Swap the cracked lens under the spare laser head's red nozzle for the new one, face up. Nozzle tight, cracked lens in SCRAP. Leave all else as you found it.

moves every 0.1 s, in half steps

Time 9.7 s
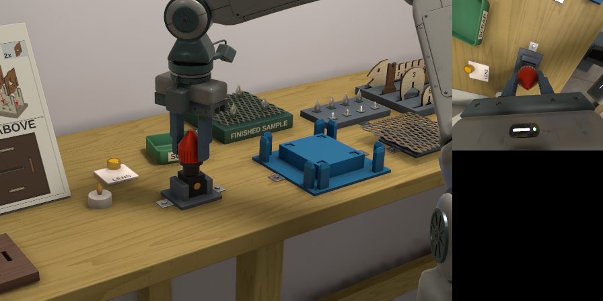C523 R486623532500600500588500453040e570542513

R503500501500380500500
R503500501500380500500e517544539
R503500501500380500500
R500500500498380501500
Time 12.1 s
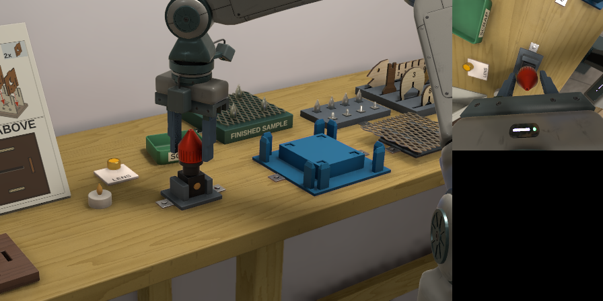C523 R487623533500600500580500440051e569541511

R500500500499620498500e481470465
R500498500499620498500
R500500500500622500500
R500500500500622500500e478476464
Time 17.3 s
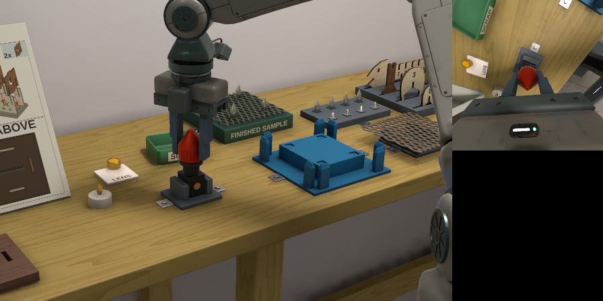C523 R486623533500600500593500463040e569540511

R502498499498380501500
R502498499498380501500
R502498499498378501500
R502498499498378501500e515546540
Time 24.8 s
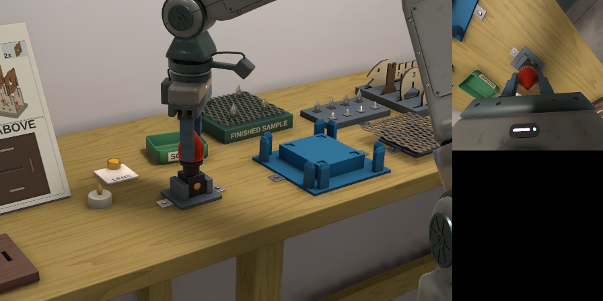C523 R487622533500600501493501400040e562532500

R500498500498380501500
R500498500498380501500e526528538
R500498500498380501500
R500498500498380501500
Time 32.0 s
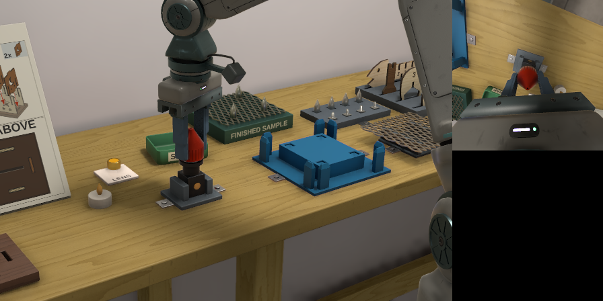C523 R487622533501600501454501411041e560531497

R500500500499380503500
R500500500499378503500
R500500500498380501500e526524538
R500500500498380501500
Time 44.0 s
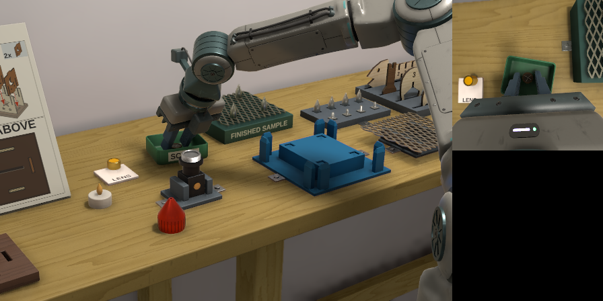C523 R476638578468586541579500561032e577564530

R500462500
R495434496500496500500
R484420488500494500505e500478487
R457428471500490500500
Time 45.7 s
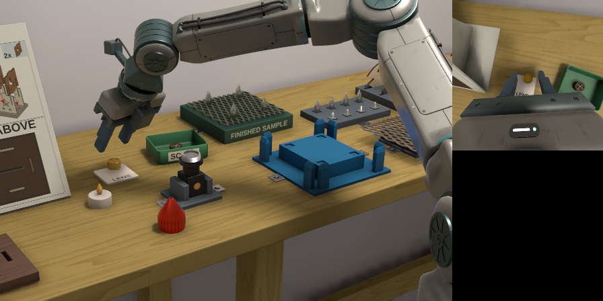C523 R450629559461586534566500575045e559564527

R502520499500500500494
R501530497
R499532498500500500494
R499528498
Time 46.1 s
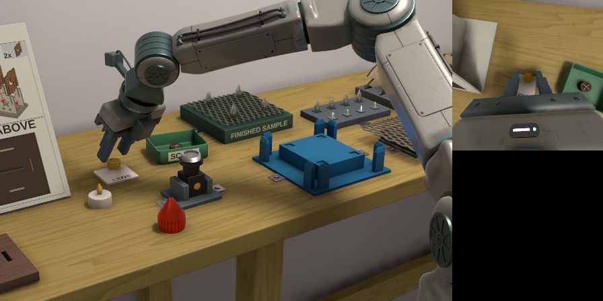C523 R450635559461586534566500575036e558565528

R500522500
hold
hold
hold
R502500499500500500484
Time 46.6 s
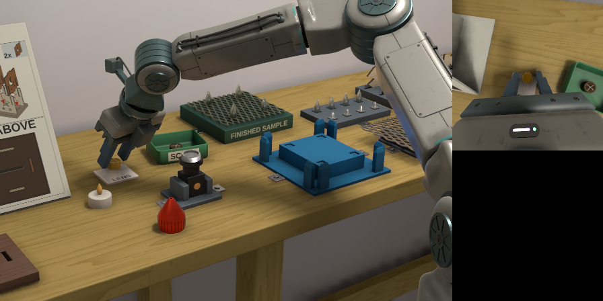C523 R450637559461586534566500575036e558566528

hold
hold
hold
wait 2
R500486500
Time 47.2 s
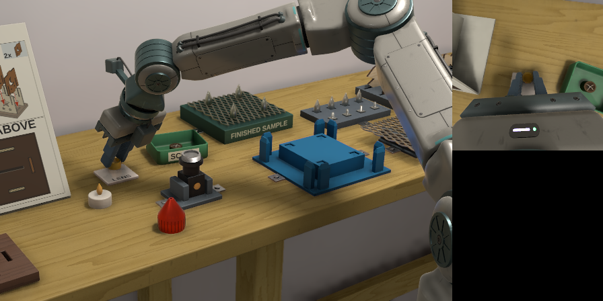C523 R450637558461586534566500575023e558566528

R500468500e504494498
R500440500e507482492
R504422498500502500500e509474488
R515408490
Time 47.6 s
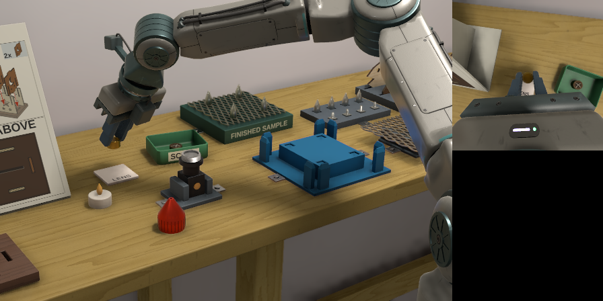C523 R450625558461586534567500575023e559563527

R531410478500502500500
R552426462500502500500
R571448450e569446472
R582474442499502498500e580450470
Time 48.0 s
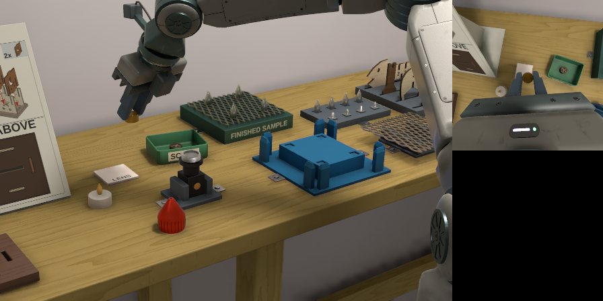C523 R462611550462585535567500574023e569552521

R586490440e580454468
R586500437500502500500e579456461
R585504438500502500500e578462460
R578512446
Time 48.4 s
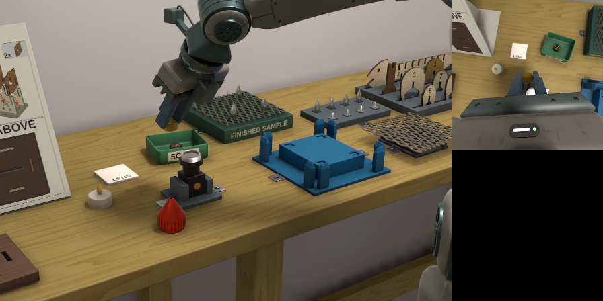C523 R479611538462585536569500573023e585543514

R563522457497502499500
R538530473
R517530486
R503520496
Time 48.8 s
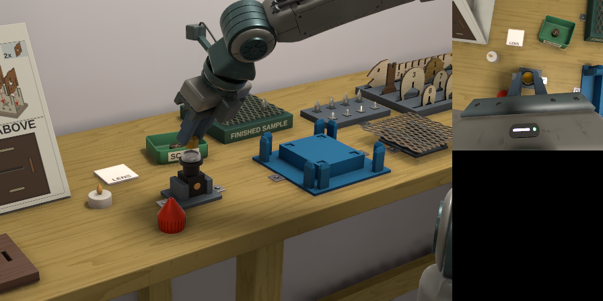C523 R486617533463586535569500572023e592540510

hold
R500500500
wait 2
R500504500
R500508500
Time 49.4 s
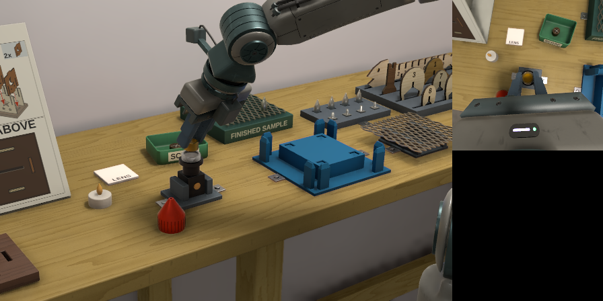C523 R486617533463586535569500572023e592540510

R500510500
R502510499
R502510499
R500508500
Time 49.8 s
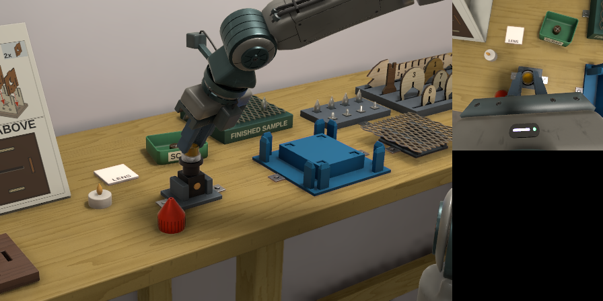C523 R486619533462586535569500572023e591540510

hold
hold
hold
R500500500500500500512
hold
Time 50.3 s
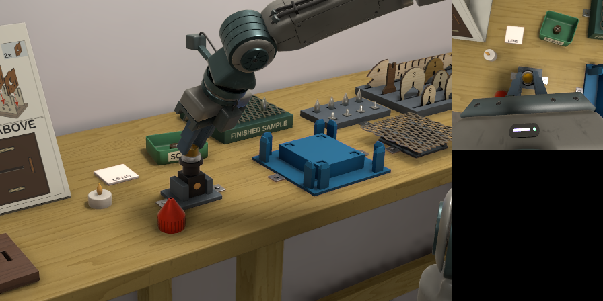C523 R486620533463586535569500572034e591541511

hold
hold
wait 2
R500488500
R501474497500500500504
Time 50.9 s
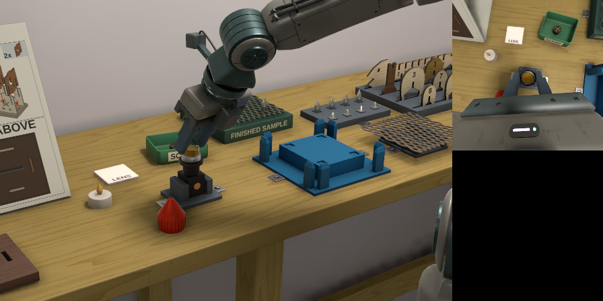C523 R486618533463586535569500572035e591540510

R499458489496496493500
R496452475491490487507e496504505
R488462452487484480500e477508512
R482482433482482476506
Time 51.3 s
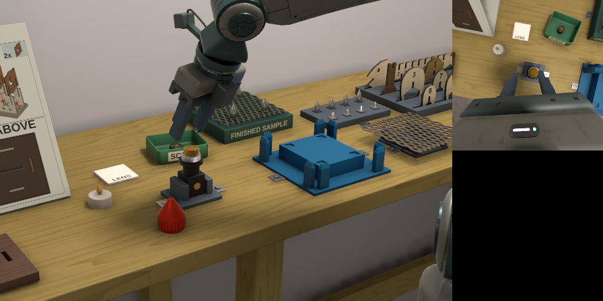C523 R484610527469591527563498577050e590541511

R477498419481480474500
R478508418481480474506
R482524425484480475500
R485540435484480475506
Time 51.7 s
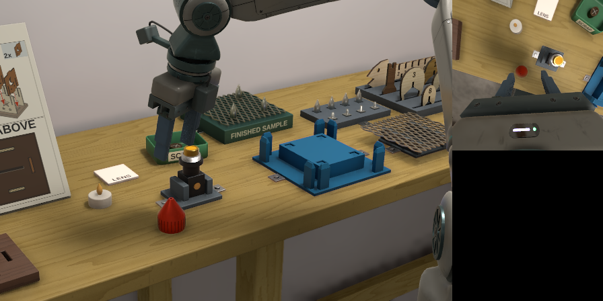C523 R480613511484598513552498585062e578542513

R492560456481482474500
R498566476482484476500
R502558492488486482500
R502540495492490489500
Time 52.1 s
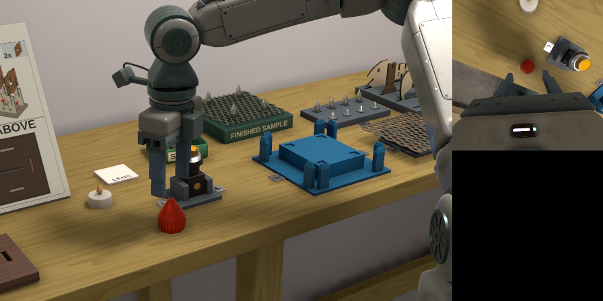C523 R480625507498600501542499591062e567549519

R504520498
R503506501498498496503
hold
R499498498500500500500
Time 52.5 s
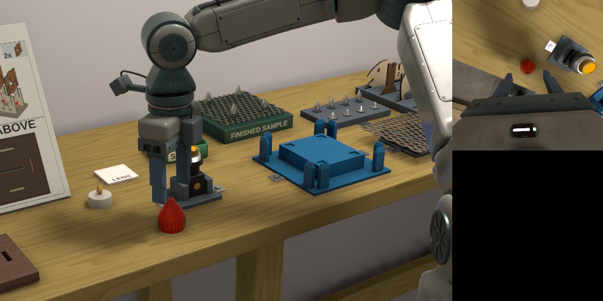C523 R480627506500600500541500591065e566551520

R500500500
hold
hold
hold
R500516500500500500496
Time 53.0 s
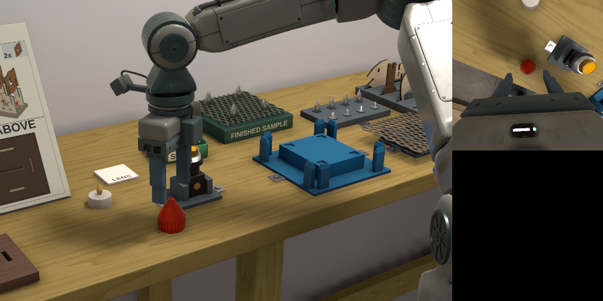C523 R480627506500600500541500591065e566551520

R500534500500500500491
R500554500e491524516
R500560500e489528517
R500552500e490524515
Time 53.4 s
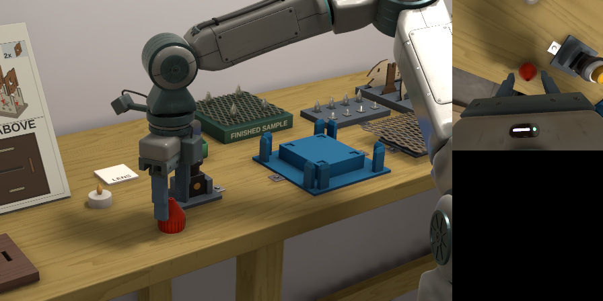C523 R480636507500600500541500591056e564555523

R500536500e494516510
R500518500
R500506500500500500497
R500500500
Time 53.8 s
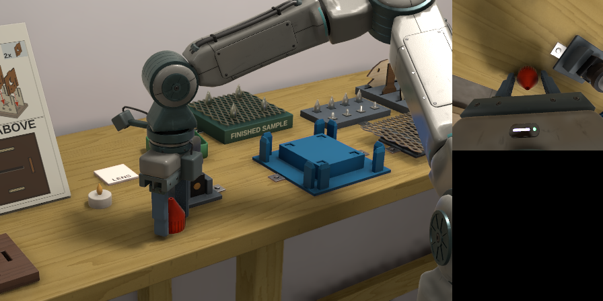C523 R480641507500600500541500591054e563557524

R500498500500500500460
R500500500500500500460
R500500500500500500490
R500500500500500500490
R500500500500500500490
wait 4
R500482500
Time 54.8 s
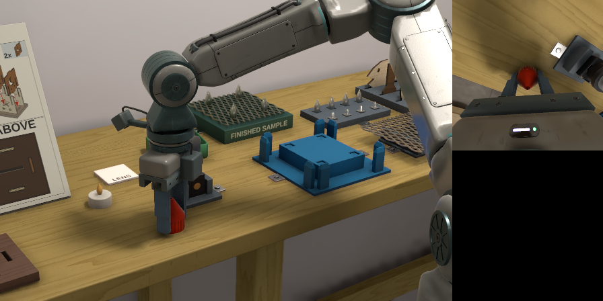C523 R480641506500600500541500591041e563557524

R500462500
R500432500500504500500
R502410504500508500500
R504396516500510500500
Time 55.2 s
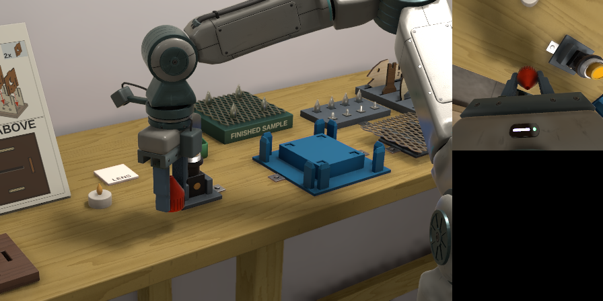C523 R480629507500600500543500590041e566552521

R509398534500510500500e526472481
R517424564500510500500
R524454590500508500500
R528484601500508500500
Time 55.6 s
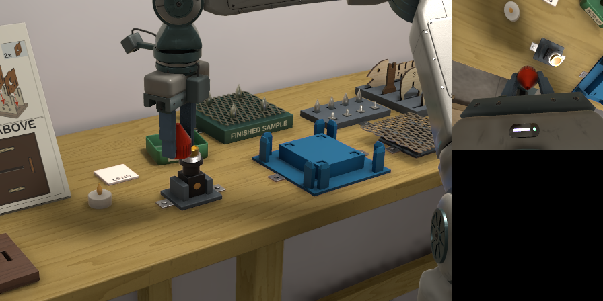C523 R483613518500600500549500587041e571548519

R527502595500508500500
R518516566502506499500
R508524536502504499500
R502520512
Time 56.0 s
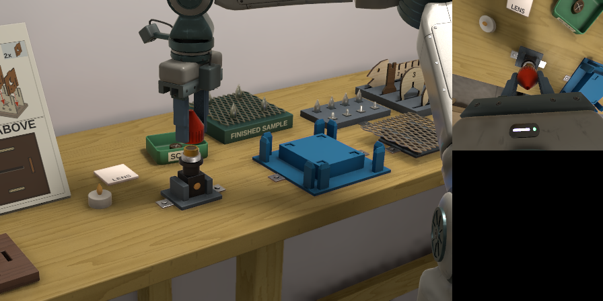C523 R487615532500600500553500585041e574552521

hold
hold
hold
hold
